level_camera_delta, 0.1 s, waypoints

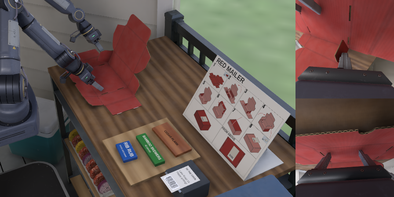R -235 1165 1585, 53 80 29, -47 0 88, 90. L -216 1121 1779, 54 82 -18, -35 42 84, 0. Base. Camera 2043, 0 62 78, 100 -1 0

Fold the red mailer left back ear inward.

R500512500498500503501 L502499497503499501501 B500500500
